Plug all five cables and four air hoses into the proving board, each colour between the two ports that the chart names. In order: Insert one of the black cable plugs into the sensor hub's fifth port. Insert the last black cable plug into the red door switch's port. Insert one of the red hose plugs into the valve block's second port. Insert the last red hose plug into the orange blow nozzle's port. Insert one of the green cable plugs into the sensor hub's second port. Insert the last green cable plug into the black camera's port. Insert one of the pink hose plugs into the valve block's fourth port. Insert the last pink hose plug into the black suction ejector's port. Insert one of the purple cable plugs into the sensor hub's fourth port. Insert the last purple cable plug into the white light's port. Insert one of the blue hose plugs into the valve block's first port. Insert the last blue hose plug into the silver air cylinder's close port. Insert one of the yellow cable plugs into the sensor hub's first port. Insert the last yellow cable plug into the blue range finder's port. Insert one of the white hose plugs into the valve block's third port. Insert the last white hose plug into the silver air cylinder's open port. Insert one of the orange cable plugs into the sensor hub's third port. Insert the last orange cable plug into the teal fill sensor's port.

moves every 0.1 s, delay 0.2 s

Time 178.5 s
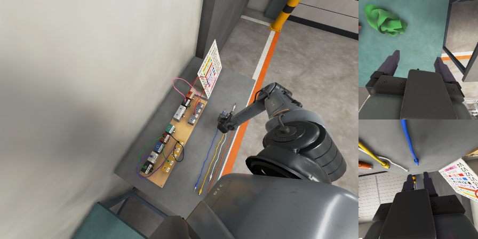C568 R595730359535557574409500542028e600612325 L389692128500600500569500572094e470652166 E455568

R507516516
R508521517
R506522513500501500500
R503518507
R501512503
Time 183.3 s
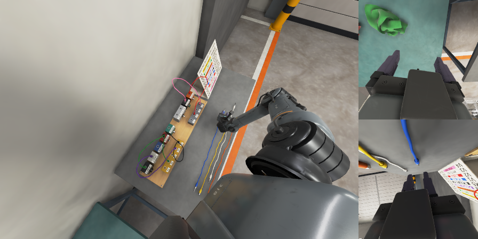C568 R593730361534558574409500542028e605615320 L389692128500600500569500572094e470652166 E455568

R504508509
R508516517
R509521518500501500500
R507523514
R503518507
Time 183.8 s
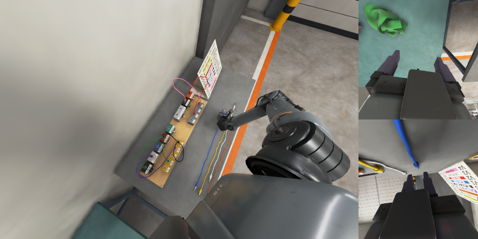C568 R596735366535557574409500542028e604617319 L389692128500600500569500572094e470652166 E455568

R501511502500500500500
R501506501
hold
R500502501500500500472
hold
hold
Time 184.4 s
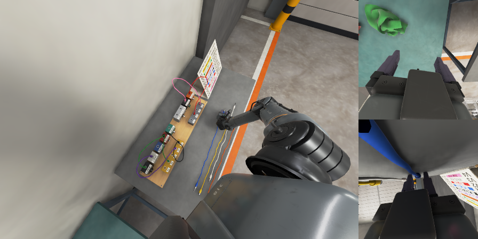C568 R597742369535557574410500543028e599624315 L389692128500600500569500572094e470652166 E455568

hold
hold
hold
hold
hold
R499490501
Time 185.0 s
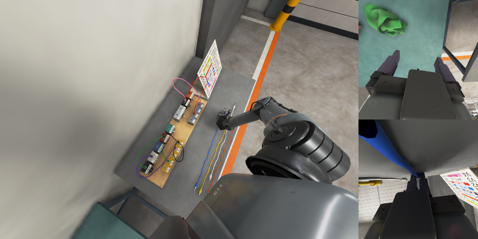C568 R597742369535557574410500543012e599624315 L389692128500600500569500572094e470652166 E455568

R500477500499502502500
R502467500498508504500
R501464498497512507500
R498465498497514509500
R497468498497514510500
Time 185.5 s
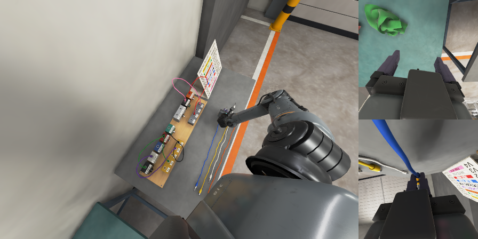C568 R597731368538560570413497550012e605616319 L389692128500600500569500572094e470652166 E455568

R495471497497514511500
R493471496497514511500
R490471496497514511500
R488472496497514512500
R486473495497514513500e503482506
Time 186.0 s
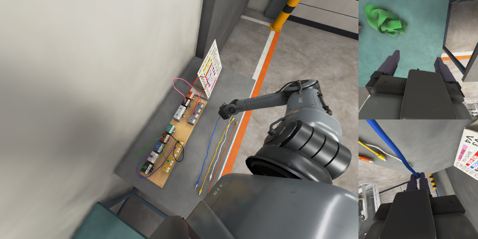C568 R594712366541574554433483573012e618598320 L389692128500600500569500572094e470652166 E455568

R484475494497513513500
R480477493498512513500
R476480491498512513500
R472483491497511514500
R470486492497511515500
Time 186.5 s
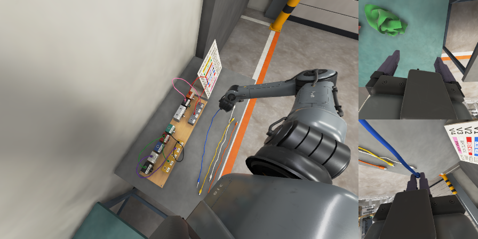C568 R583699362532585542458473587012e619589323 L389692128500600500569500572094e470652166 E455568

R469490491497510515500
R467493490497509515500
R466496490497509516500
R465499491497508516500
R465501490497507516500
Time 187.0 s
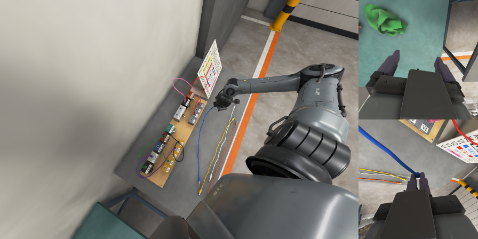C568 R567693357515593533481470593012e619586325 L389692128500600500569500572094e470652166 E455568

R465502490497507517500
R465503490496506517500
R466504491496506517500
R467507491496505517500
R468509491495505517500
